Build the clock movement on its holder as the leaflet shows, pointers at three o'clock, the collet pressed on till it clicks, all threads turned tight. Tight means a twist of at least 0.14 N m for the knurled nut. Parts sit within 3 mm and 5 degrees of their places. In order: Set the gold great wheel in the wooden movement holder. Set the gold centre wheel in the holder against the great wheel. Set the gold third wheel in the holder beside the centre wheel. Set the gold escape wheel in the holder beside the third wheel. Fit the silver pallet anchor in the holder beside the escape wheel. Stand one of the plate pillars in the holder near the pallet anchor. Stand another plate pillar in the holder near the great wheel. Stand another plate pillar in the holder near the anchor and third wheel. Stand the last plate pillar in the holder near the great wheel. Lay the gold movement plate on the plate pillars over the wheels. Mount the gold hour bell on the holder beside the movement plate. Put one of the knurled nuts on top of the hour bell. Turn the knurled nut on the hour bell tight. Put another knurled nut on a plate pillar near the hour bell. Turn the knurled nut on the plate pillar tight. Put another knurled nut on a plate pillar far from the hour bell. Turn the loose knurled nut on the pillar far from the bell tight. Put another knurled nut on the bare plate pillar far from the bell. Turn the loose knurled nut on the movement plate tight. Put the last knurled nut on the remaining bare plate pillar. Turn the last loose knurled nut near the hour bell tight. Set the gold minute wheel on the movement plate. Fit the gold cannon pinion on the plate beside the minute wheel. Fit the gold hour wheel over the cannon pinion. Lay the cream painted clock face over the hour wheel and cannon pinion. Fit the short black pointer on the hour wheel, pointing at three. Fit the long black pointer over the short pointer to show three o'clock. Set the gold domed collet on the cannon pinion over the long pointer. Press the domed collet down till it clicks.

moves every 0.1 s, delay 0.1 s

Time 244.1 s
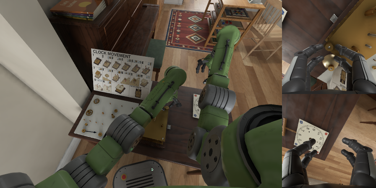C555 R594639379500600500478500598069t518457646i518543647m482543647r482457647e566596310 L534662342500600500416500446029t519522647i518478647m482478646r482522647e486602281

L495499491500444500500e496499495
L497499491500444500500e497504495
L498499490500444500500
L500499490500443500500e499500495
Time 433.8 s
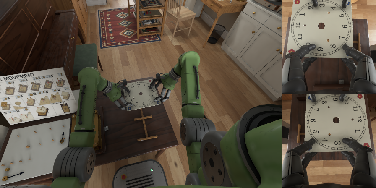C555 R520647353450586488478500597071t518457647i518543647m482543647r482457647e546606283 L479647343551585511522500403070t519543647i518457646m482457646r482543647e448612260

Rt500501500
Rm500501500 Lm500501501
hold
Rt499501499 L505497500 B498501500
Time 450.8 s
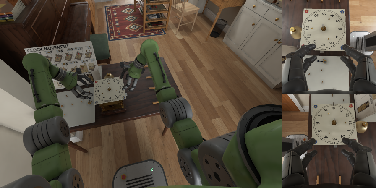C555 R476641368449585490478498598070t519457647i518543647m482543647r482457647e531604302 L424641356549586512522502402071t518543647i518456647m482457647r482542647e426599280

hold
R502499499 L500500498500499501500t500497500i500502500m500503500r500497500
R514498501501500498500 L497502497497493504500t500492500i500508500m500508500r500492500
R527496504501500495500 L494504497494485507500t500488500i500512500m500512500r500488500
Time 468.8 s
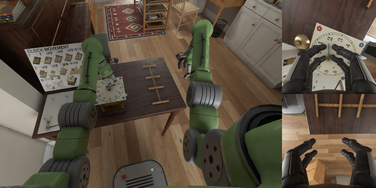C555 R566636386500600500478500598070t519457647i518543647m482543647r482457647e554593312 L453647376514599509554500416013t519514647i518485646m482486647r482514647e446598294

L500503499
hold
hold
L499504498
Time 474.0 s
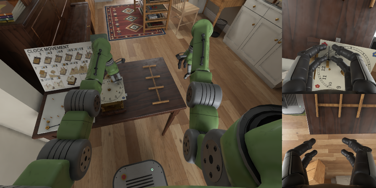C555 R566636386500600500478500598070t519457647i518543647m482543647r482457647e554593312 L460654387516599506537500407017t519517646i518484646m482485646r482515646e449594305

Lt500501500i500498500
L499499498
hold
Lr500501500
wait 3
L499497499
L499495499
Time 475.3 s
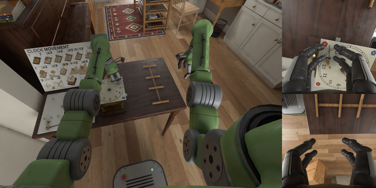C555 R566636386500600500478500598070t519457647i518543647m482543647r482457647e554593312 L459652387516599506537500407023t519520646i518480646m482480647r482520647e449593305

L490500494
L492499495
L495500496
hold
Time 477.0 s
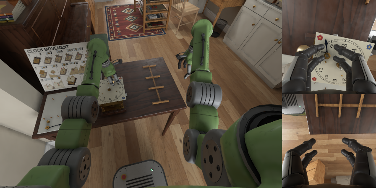C555 R566636386500600500478500598070t519457647i518543647m482543647r482457647e554593312 L456651381516599507537500407023t519520646i518480646m482480647r482520647e447596300

L497493497499504501500
L493491498499508504500
L487495499499513507500
L484500499498517508500
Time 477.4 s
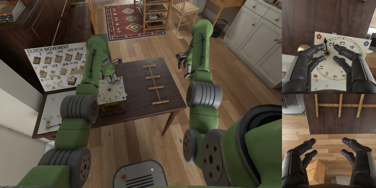C555 R566636386500600500478500598070t519457647i518543647m482543647r482457647e554593312 L455649380513599505531501405023t519520646i518480646m482480647r482520647e447595300

L484502499498517509500
Re500499502 L485502499498516508500e501503507
L491501498499510505500e501503504
Le501501502
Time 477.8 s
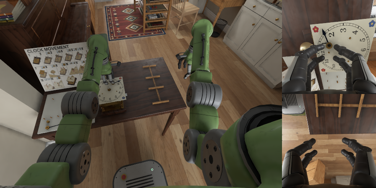C555 R566635386500600500478500598070t519457647i518543647m482543647r482457647e554592311 L449649380502600500507500400023t519520646i518480646m482480647r482520647e448594303

hold
hold
hold
Re500504503 L498507498500494500500e500498502
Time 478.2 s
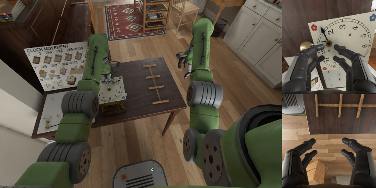C555 R566635386500600500478500598070t519457647i518543647m482543647r482457647e554591312 L448649380500600500504500400023t519520646i518480646m482480647r482520647e448594303

L496514497500489500500
L496510497501491500500
hold
L499499498
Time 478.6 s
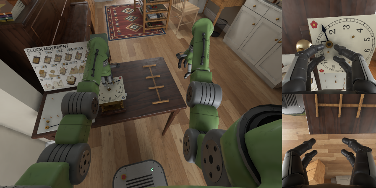C555 R566635386500600500478500598070t519457647i518543647m482543647r482457647e554592312 L447653380500600500515500401023t519520646i518480646m482480647r482520647e447595302

hold
Le500502504
hold
Lt500496501i500504501m500506500r500495500
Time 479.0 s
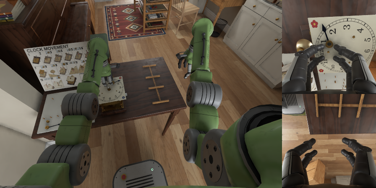C555 R566635386500600500478500598070t519457647i518543647m482543647r482457647e554592312 L447653380500600500515500401023t519520646i518480646m482480647r482520647e447595302

L500499499500500500500
Lt500495500i500505500m500506500r500495500
Lt500494500i500506500m500506500r500494500
Lt500494500i500506500m500506500r500495500
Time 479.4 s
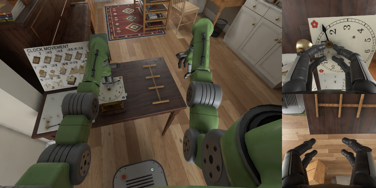C555 R566635386500600500478500598070t519457647i518543647m482543647r482457647e554592312 L447653380500600500515500401016t519515647i518484647m482486647r482515647e448595302

L499499498t500497500i500506500m500506500r500494500
Lt500501499i500500499m500506499r500494499
Lm500505499r500494499
Lt500497499i500504499m500503499r500498499
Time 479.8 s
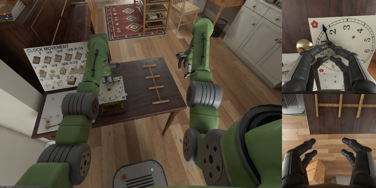C555 R566635386500600500478500598070t519457647i518543647m482543647r482457647e554592312 L447652380500600500515500401006t519511647i518489647m482493647r482509647e447595302

Lt500492498i500510497m500507497r500494497
Lt500490497i500514495m500512494r500489495
Lt500490496i500514494m500512494r500488494
hold
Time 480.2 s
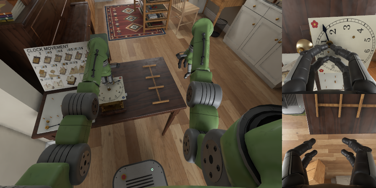C555 R566635386500600500478500598070t519457647i518543647m482543647r482457647e554592312 L447652380500600500515500401004t519509646i518490646m482495646r482507646e447595302

hold
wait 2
L499495498
L499487498
L500480499
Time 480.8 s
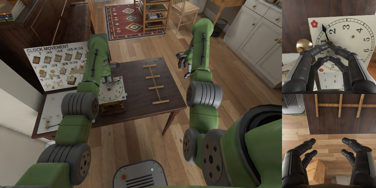C555 R566635386500600500478500598070t519457647i518543647m482543647r482457647e554592312 L447651380500600500515500401004t519509646i518490647m482495646r482506646e447595302

Re500499502 L500477499e500490504
L495479492500505500500
L486486481500514500500
L481493474499518500500
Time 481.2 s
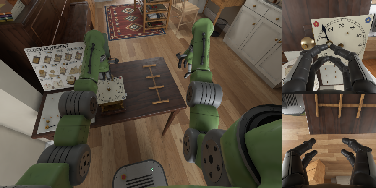C555 R566635386500600500478500598070t519457647i518543647m482543647r482457647e554592312 L445642378500600501509501400004t519509646i518490647m482495646r482506646e447592301

L481495474499518500500
L486500481499513500500
L493509490499506500500
L498511497
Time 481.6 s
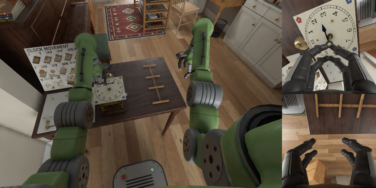C555 R566634386500600500478500598070t519457647i518543647m482543647r482457647e554592312 L439642369500600500488500401004t519509646i518490647m482495646r482506646e445596294

L499507499
hold
hold
hold
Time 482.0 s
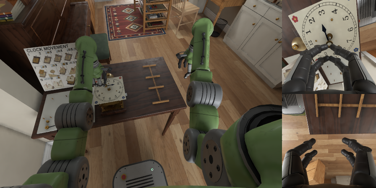C555 R566635386500600500478500598070t519457647i518543647m482543647r482457647e554592312 L439644369500600500487500401004t519509646i518490647m482495646r482506646e444597293

L500499498
L501499499500501500500
L506499499500502500500
L511500498500502500500
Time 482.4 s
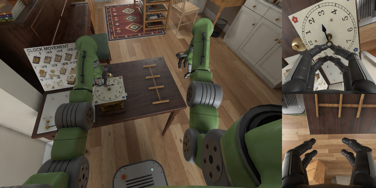C555 R566634386500600500478500598070t519457647i518543647m482543647r482457647e554592312 L439644369500600500486500401004t519509646i518490647m482495646r482506646e444597294

L509501497
L503502498
L500503499
L499504499
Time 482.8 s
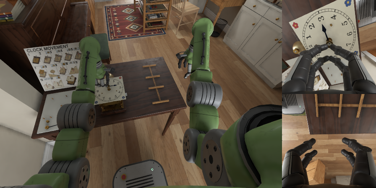C555 R566634386500600500478500598070t519457647i518543647m482543647r482457647e554592312 L442645369500600500485500401004t519509646i518490647m482495646r482506646e446598293

L499505498
L499504498501501500500
L500503499
hold
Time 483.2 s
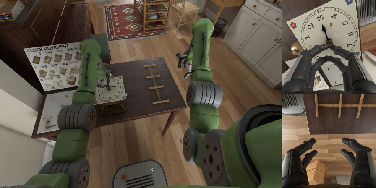C555 R566635386500600500478500598070t519457647i518543647m482543647r482457647e554592312 L442647369500600500484500401004t519509646i518490647m482495646r482506646e446599293

hold
L499500498
hold
hold
L499500499
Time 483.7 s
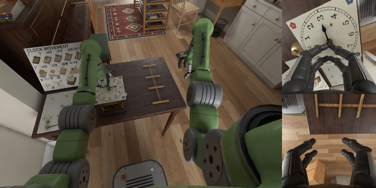C555 R566635386500600500478500598070t519457647i518543647m482543647r482457647e554592312 L442648369500600500484500401004t519509646i518490647m482495646r482506646e446600292

L499501499
L499502499
hold
L500500498
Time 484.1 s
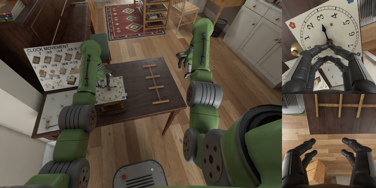C555 R566635386500600500478500598070t519457647i518543647m482543647r482457647e554592312 L442649369500600500484500401004t519509646i518490647m482495646r482506646e446600293

L500500498
hold
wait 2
L500500499
L500501499
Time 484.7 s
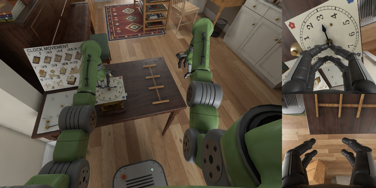C555 R566635386500600500478500598070t519457647i518543647m482543647r482457647e554592312 L442649369500600500484500401004t519509646i518490647m482495646r482506646e446600293

hold
L499501499
L499501499
hold
